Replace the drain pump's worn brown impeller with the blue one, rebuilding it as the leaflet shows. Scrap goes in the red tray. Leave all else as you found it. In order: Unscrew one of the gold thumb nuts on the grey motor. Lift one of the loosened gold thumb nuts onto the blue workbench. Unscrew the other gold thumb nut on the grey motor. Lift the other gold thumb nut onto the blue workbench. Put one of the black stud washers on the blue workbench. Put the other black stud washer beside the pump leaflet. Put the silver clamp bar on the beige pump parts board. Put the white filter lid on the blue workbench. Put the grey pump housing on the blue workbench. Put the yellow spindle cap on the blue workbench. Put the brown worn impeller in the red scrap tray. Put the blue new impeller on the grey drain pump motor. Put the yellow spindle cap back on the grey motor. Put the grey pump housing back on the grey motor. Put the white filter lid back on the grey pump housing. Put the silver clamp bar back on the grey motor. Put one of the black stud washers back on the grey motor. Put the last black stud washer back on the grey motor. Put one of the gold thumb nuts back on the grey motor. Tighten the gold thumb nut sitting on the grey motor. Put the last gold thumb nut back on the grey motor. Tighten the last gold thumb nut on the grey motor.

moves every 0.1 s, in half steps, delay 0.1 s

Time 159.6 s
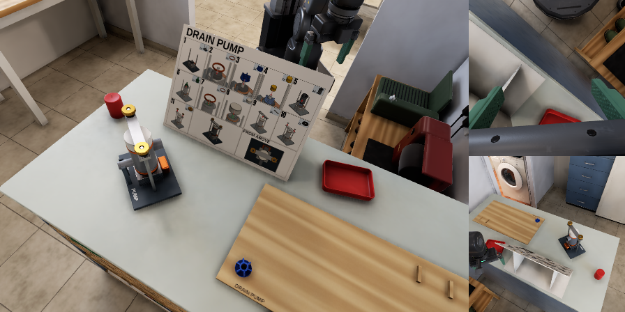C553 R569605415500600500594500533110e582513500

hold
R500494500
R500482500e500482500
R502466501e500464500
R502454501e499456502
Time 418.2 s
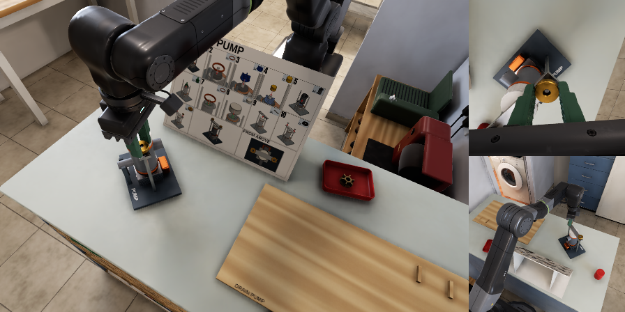C553 R463611338500600500456500410028e526530402

R502502501500616500500
R502502501500614500500
R502502501500614500500
R502502501500616500500
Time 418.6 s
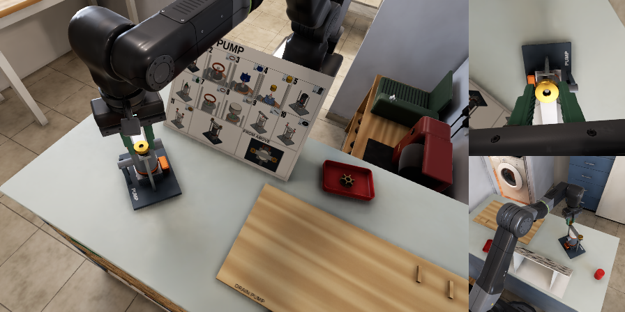C553 R463611338500600500406500465028e526530402

R502502501500608500515
R502502501500566500509
R502502501500524500500
hold
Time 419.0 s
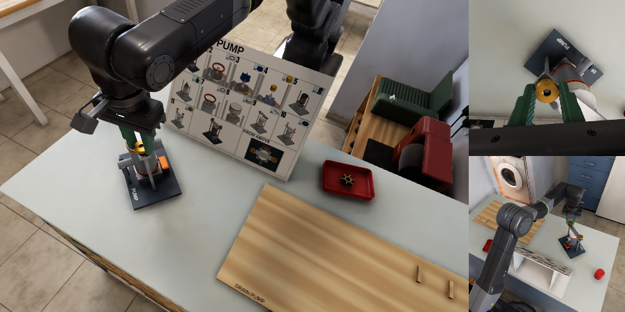C553 R462611338500600500406500535028e526530402

hold
hold
hold
hold
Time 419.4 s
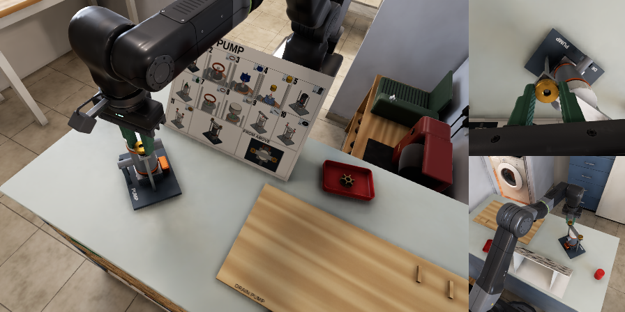C553 R462611338500600500407500537037e526530402

hold
hold
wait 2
R503498502500450500500
R503498502500400500500
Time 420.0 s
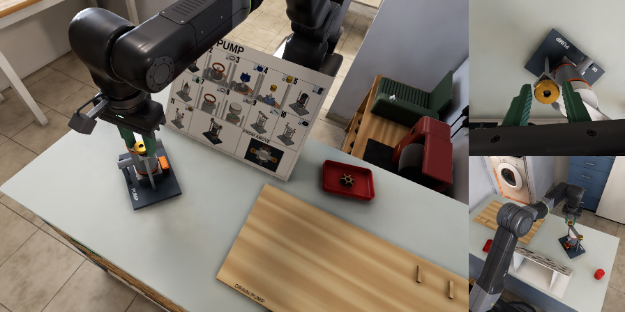C553 R462612338500600500407500537037e526530402

R502498501500384500500
R502500501500384500500
R502500501500382500500
R501498503500382500500
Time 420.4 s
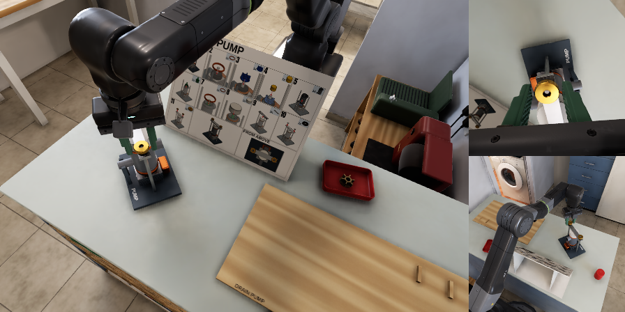C553 R463612338500600500415500448037e526530402

R501498503500382500500
R502498501500382500500
R503498502500382500500
R503498502500382500500
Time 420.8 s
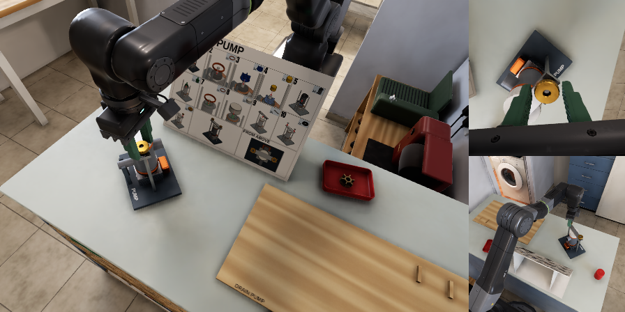C553 R462612338500600500488500401037e526530402

R502498501500382500500
R502498501500382500500
R502498501500382500500
R502498501500382500500
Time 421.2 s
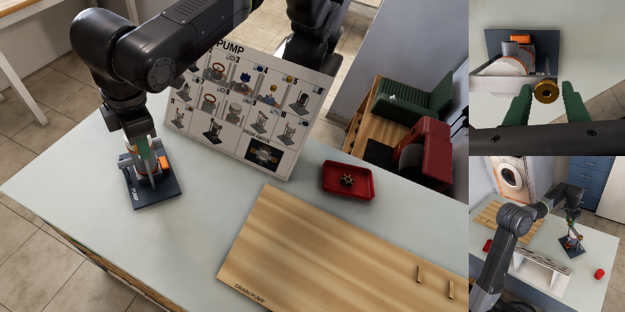C553 R463612338500600500570500429037e526530402

R502498501500382500500
R501500503500382500500
R501500503500382500500
R502498501500382500500
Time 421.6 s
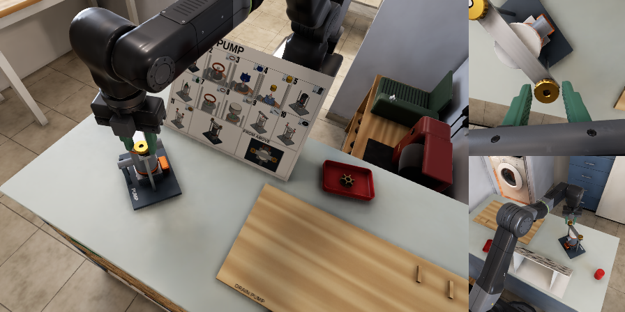C553 R462612338500600500600500499037e526530402

R503498502500382500500
R503498502500382500500
R502498501499382502500
R502498501499382502500
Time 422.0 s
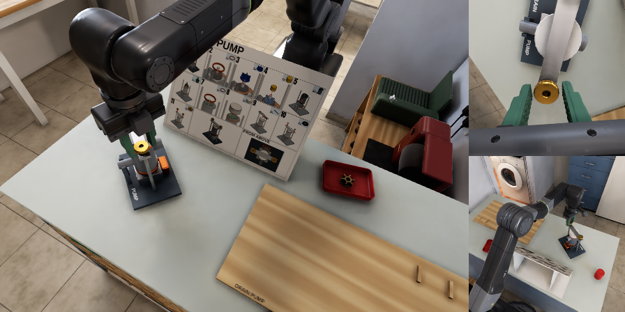C553 R463612338500600500554500584037e526530402

R502498501500384500500
R502498501500384500500
R502498501500382500500
R503498502500390500485
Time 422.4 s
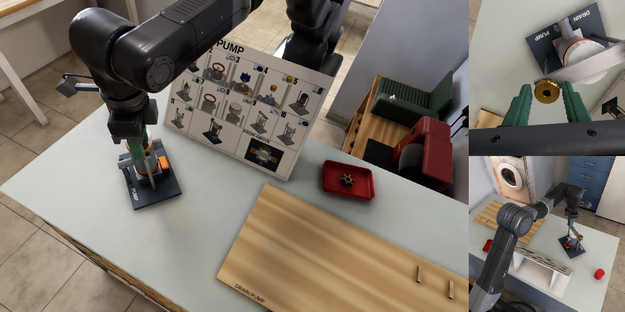C553 R462612338500600500469500595037e526530402

R502498501500432500500
R502498501500476500500
hold
hold
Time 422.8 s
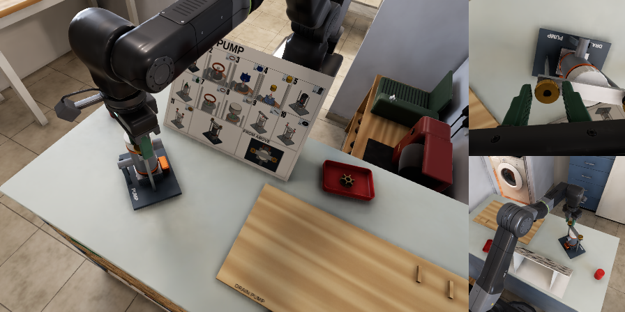C553 R463612338500600500433500574036e526530402

hold
hold
R502498501500500500491
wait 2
R502498501499550502500
R502498501499600502500
R502500501500616500500
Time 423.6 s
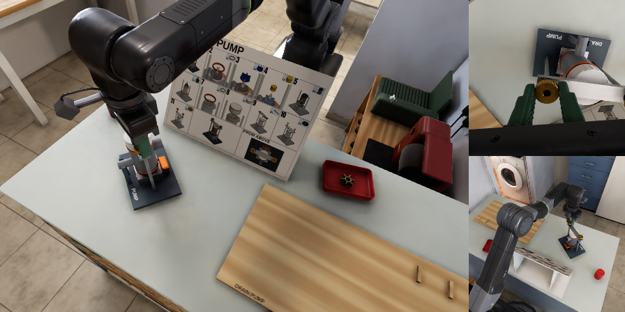C553 R462612338500600500454500589028e526530402

R502500501500618500500
R502500501500618500500
R502500501500618500500
R502500501500618500500
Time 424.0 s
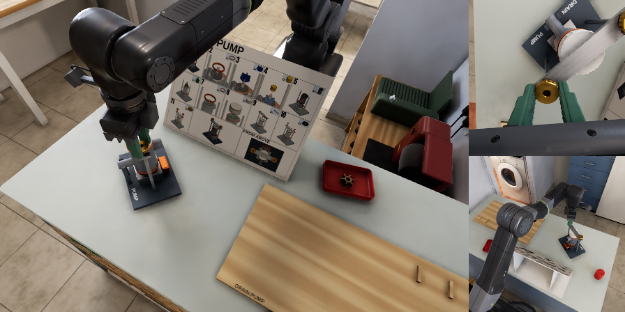C553 R462612338500600500530500595028e526530402

R502500501500618500500
R502500501500618500500
R502500501500618500500
R502500501500618500500
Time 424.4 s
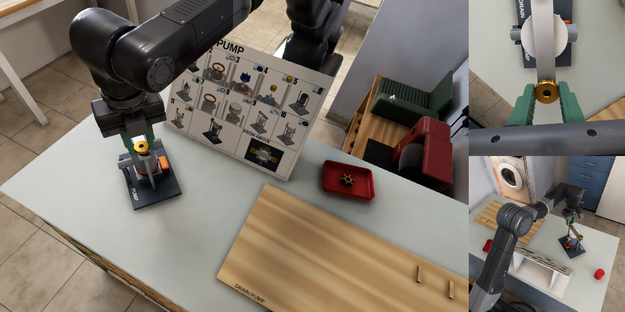C553 R462612338500600500597500526028e526530402

R502500501500618500500
R502500501500618500500
R502500501500618500500
R502500501500618500500
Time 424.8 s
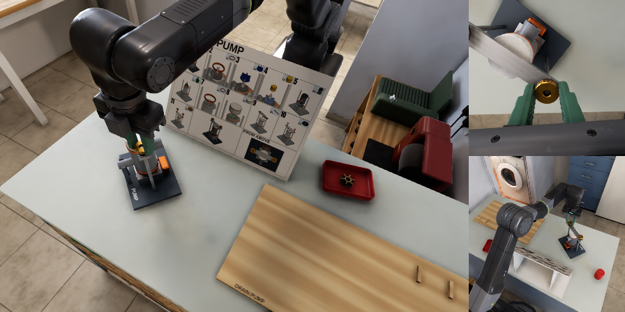C553 R463612338500600500587500450028e526530402

R502500501500618500500
R502500501500618500500
R502500501500618500500
R502500501500618500500
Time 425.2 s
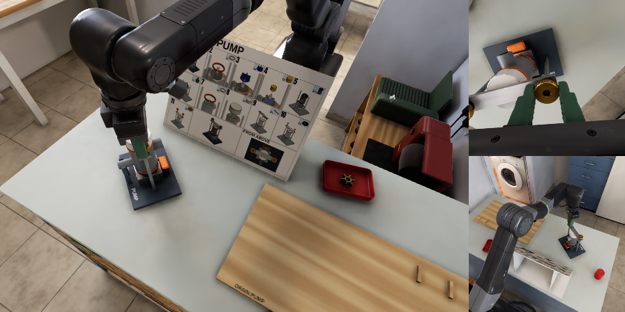C553 R463612338500600500504500400028e526530402

R502500501500618500500
R502500501500618500500
R502500501500618500500
R502500501500618500500
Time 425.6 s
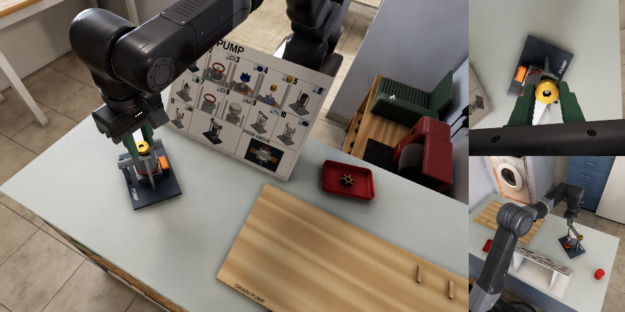C553 R463612338500600500424500435028e526530402

R502500501500618500500
R502500501500618500500
R502500501500610500515
R502500501500568500509
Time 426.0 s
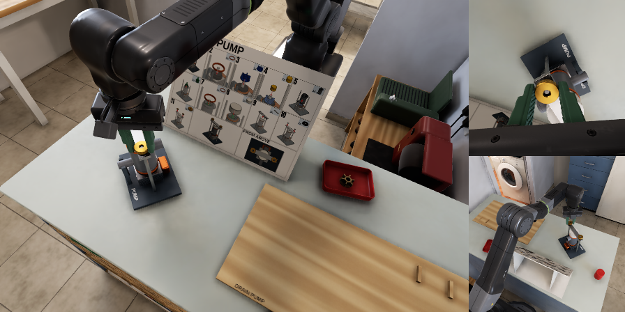C553 R462612338500600500402500518028e526530402

R503500502500524500500
R503498502
hold
hold
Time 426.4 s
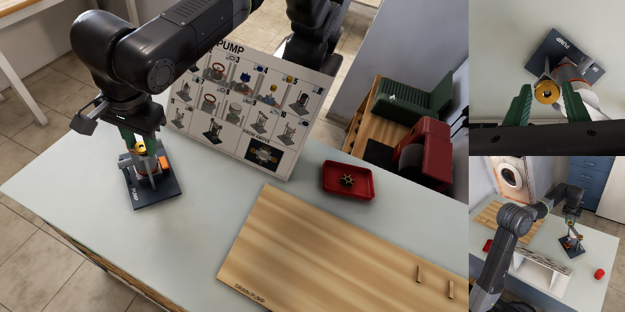C553 R463612338500600500407500537037e526530402

hold
hold
R501498503500450500500
R501498503500400500500
R502498501500384500500
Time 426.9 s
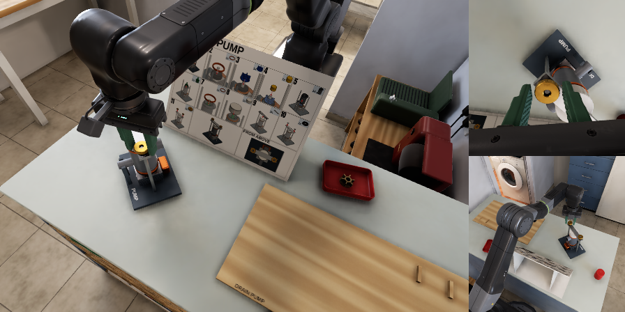C553 R463612338500600500401500512037e526530402

R502498501500382500500
R502498501500382500500
R502498501500382500500
R502498501500382500500
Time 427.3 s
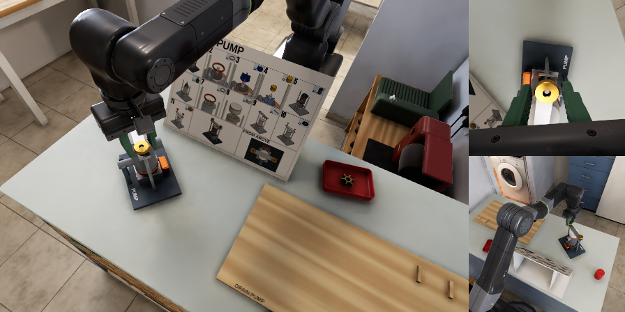C553 R462612338500600500437500422037e526530402

R502500501500382500500
R503500502500382500500
R503498502500382500500
R502496501500382500500
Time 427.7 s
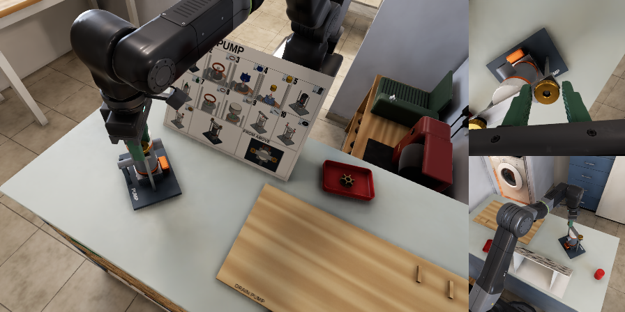C553 R463612338500600500521500402037e526530402

R502498501500382500500
R501500503500382500500
R501498503500384500500
R502498501500384500500
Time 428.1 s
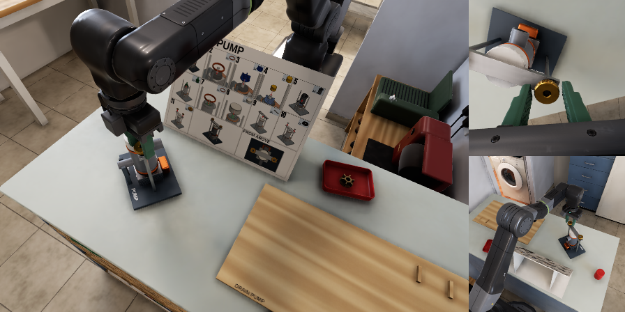C553 R462612338500600500584500446037e526530402

R502498501500382500500
R502498501500382500500
R503498502500382500500
R503500502500382500500
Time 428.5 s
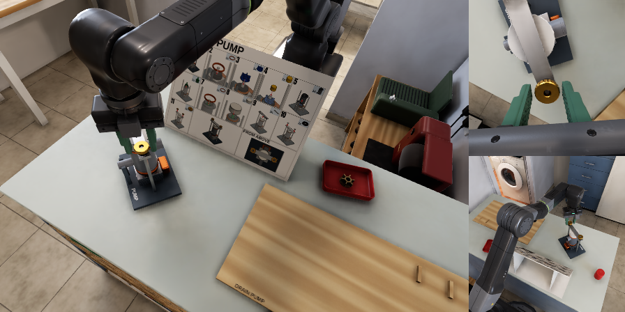C553 R462612338500600500595500531037e526530402

R502498501499382502500
R502498501499382502500
R502498501500382500500
R502498501500382500500
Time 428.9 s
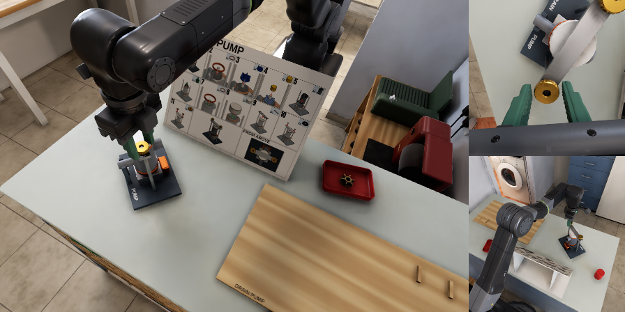C553 R463612338500600500524500597037e526530402

R502498501500382500500
R503498502500382500500
R502498501500390500485
R502498501500432500500
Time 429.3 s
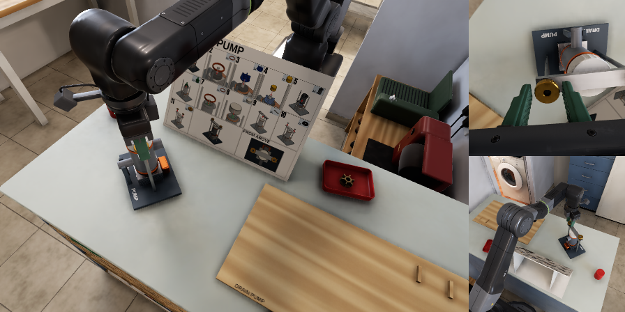C553 R463612338500600500441500580037e526530402

hold
hold
R502498501497500501500
hold
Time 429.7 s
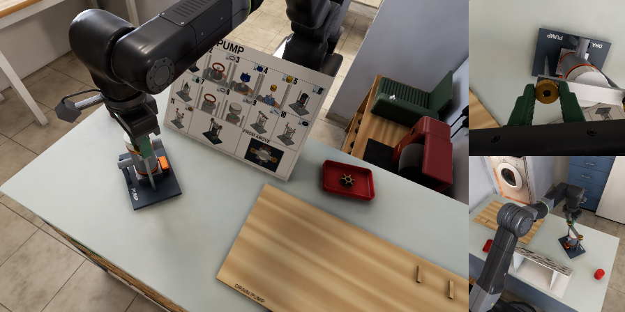C553 R462612338500600500433500574029e526530402

R502498501500500500500
R502498501500500500490
hold
hold
R502498501500550500500
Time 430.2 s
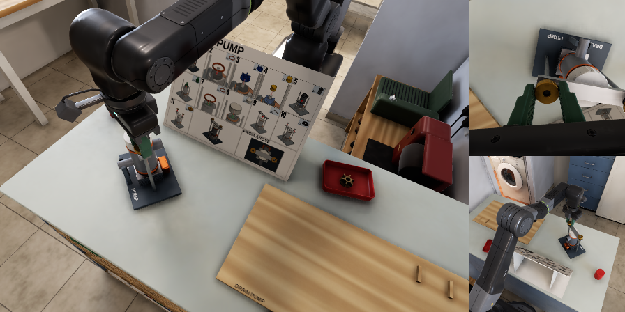C553 R462612338500600500433500574029e526530402

R502498501500600500500
R502498501500616500500
R502498501500616500500
R502498501500618500500
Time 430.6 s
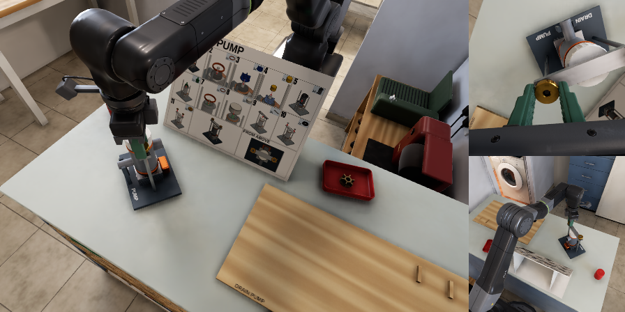C553 R462612338500600500496500600029e526530402

R502498501500618500500
R502498501500618500500
R502498501500618500500
R502498501500618500500
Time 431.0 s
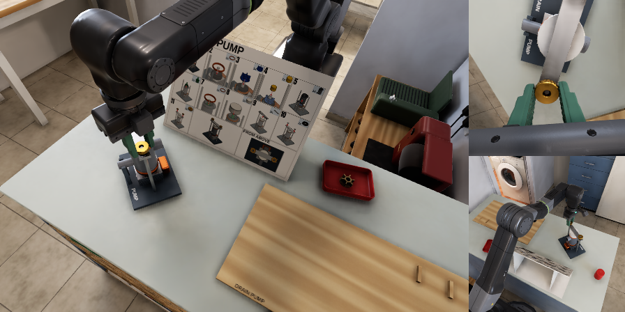C553 R462612338500600500576500565029e526530402

R502498501500618500500
R502498501500618500500
R502498501500618500500
R502498501500618500500
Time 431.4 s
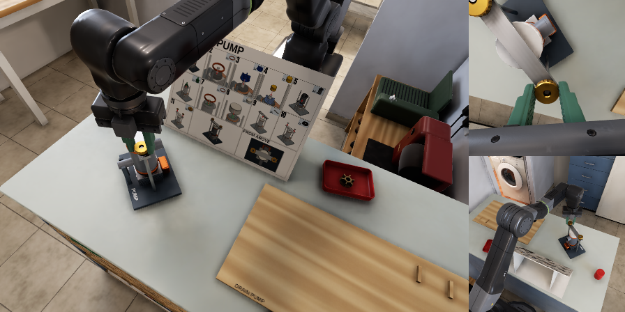C553 R462612338500600500596500471029e526530402

R502498501500618500500
R502498501500618500500
R502498501500618500500
R502498501500618500500
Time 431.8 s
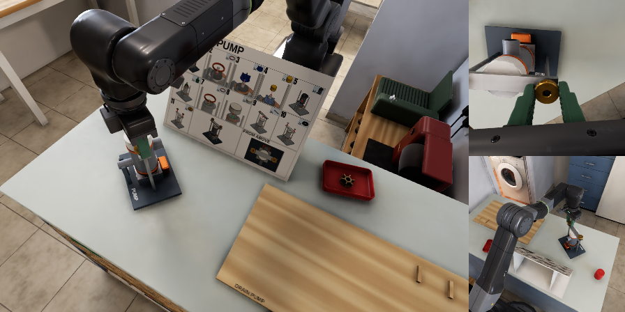C553 R463612338500600500537500407029e526530402

R502498501500618500500
R502498501500618500500
R502498501500618500500
R502498501500618500500
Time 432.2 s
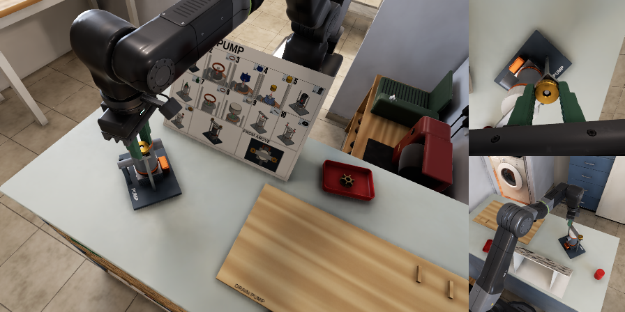C553 R463612338500600500450500413029e526530402

R502498501500618500500
R502498501500618500500
R502498501500618500500
R502498501500618500500
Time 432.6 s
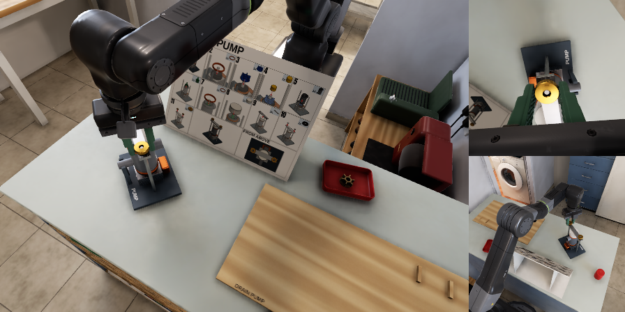C553 R462612338500600500404500474029e526530402

R502498501500610500515
R502498501500568500509
R502498501500524500500
hold
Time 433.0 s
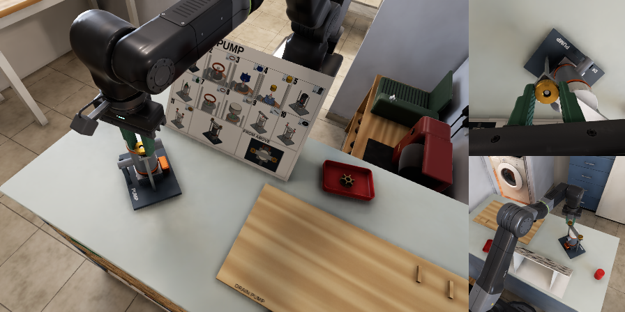C553 R462612338500600500407500537029e526530402

hold
hold
hold
hold
R503500502500450500500
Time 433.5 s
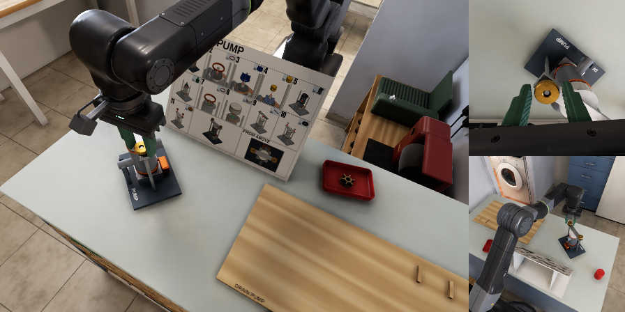C553 R462612338500600500407500537038e526530402

R503500502500400500500
R502498501500384500500
R502498501500382500500
R502498501500382500500
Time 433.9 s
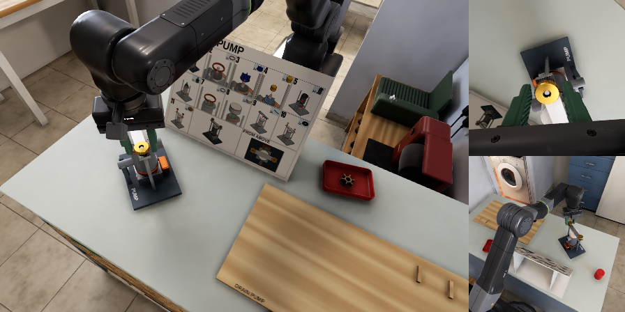C553 R463612338500600500410500457038e526530402

R501498503500382500500
R501498503500382500500
R503498502500382500500
R503498502500382500500
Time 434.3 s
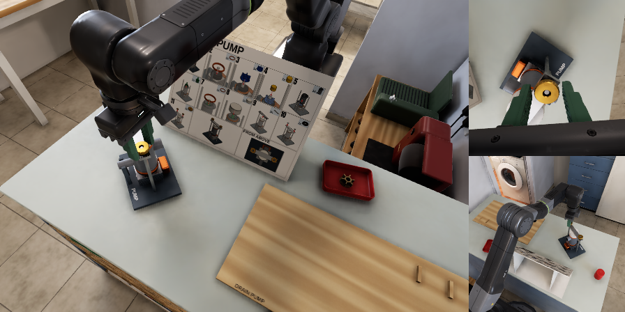C553 R463612338500600500477500403038e526530402

R502498501500382500500
R502498501500384500500
R502498501500384500500
R502498501500382500500
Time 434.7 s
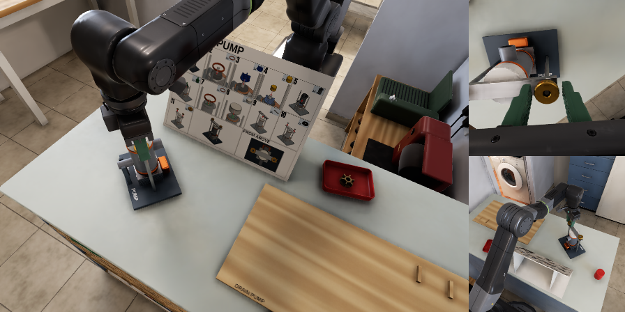C553 R463612338500600500552500415038e526530402

R502498501500382500500
R501498503500382500500
R501498503500382500500
R503498502500382500500
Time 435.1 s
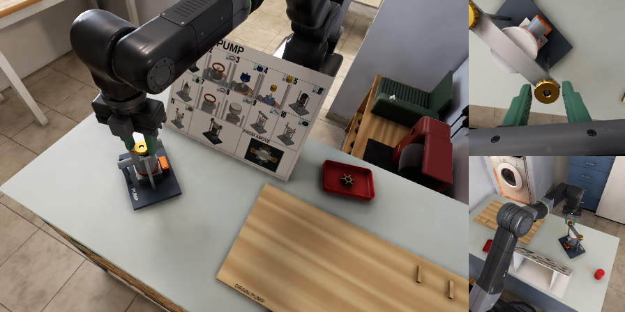C553 R462612338500600500599500487038e526530402

R503500502500382500500
R502498501500382500500
R502498501500382500500
R502498501499382502500
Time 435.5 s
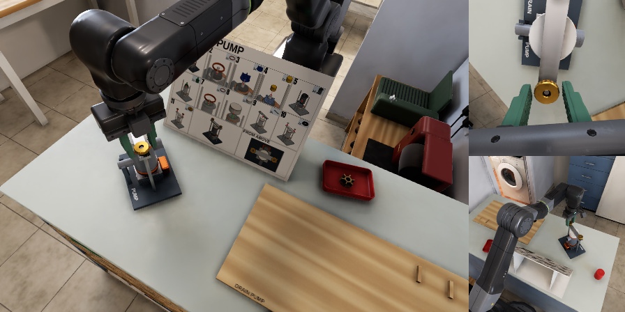C553 R462612338500600500572500570038e526530402

R502498501499382502500
R502498501500382500500
R502500501500382500500
R502500501500382500500
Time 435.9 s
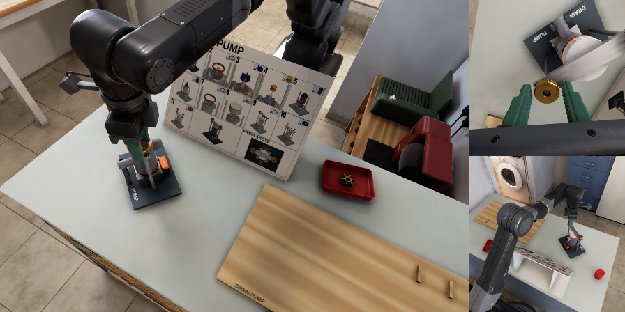C553 R462612338500600500479500598038e526530402

R503498502500390500484
R503498502500432500500
hold
hold
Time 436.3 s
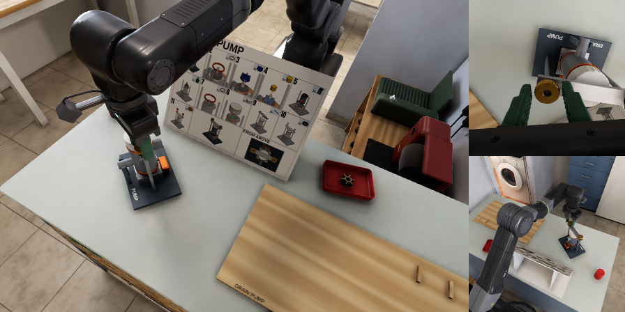C553 R463612338500600500433500574029e526530402

R502498501
hold
hold
R502498501500500500490
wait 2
R502498501499548502500
R502498501499598502500
R502498501500616500500
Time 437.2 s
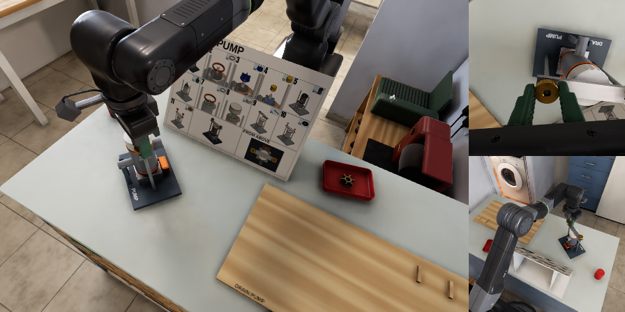C553 R463612338500600500444500583028e526530402

R502498501500618500500
R502498501500618500500
R502498501500618500500
R502498501500618500500
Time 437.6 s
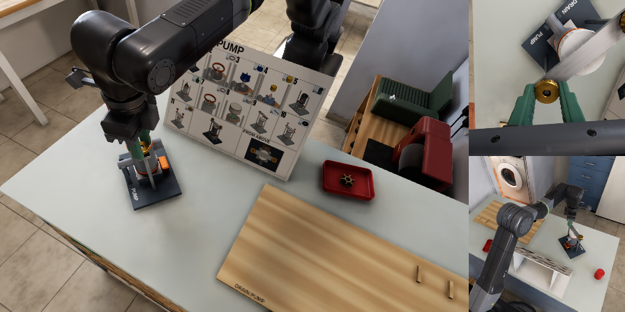C553 R463612338500600500540500592028e526530402

R501498503500618500500
R501498503500618500500
R501498503500618500500
R501498503500618500500
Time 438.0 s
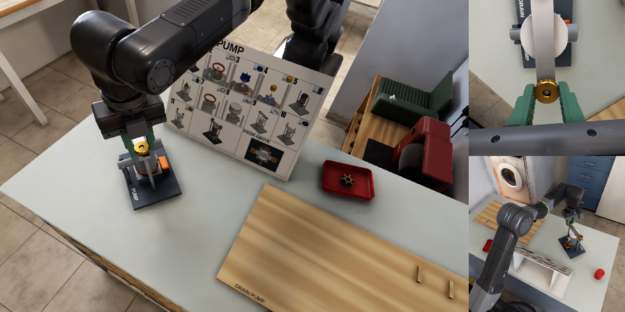C553 R463613338500600500593500537028e526530402

R503498502500618500500
R503498502500618500500
R503498502500618500500
R503498502500618500500
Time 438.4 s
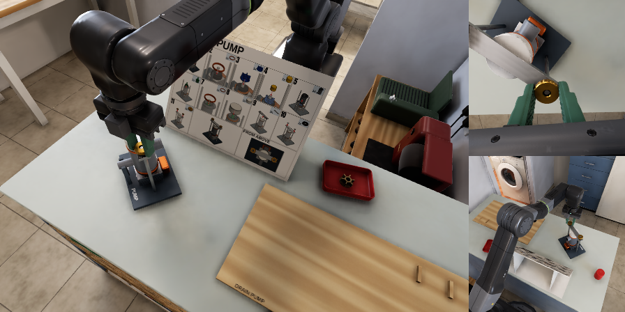C553 R462613338500600500581500441028e526530402

R503498502500618500500
R503498502500618500500
R503498502500618500500
R503498502500618500500
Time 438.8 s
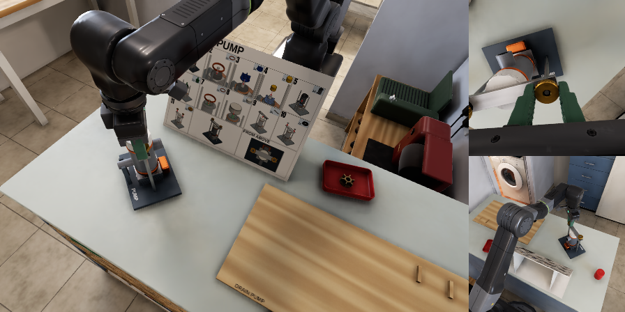C553 R462613338500600500515500401028e526530402

R503498502500618500500
R503498502500618500500
R503498502500618500500
R503498502500618500500
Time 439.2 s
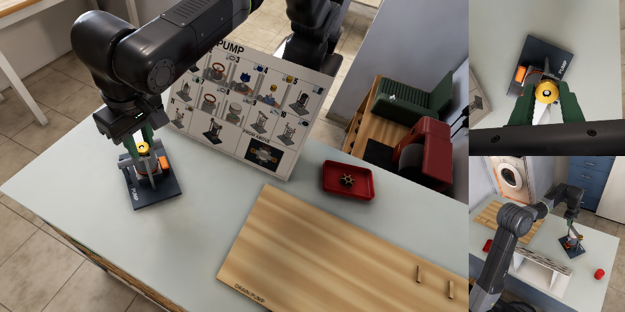C553 R462613338500600500425500434028e526530402

R502498501500618500500
R502498501500618500500
R502498501500610500515
R502498501500568500509
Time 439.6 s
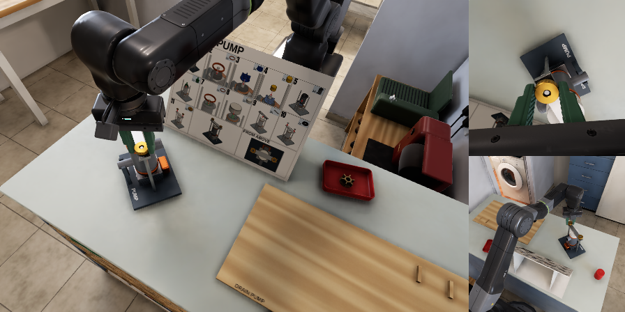C553 R463613339500600500401500517028e526530402

R502498501500524500500
hold
hold
hold
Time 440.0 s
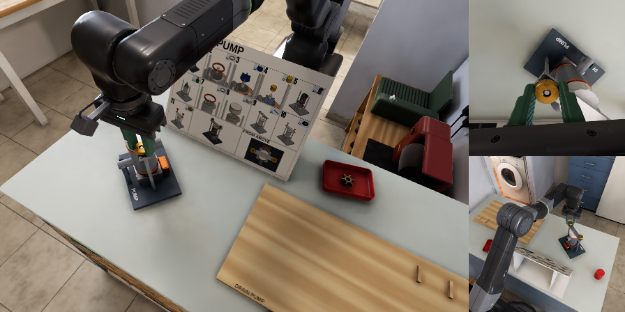C553 R463613339500600500407500537028e526530402

hold
hold
hold
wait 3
R502498501500450500500
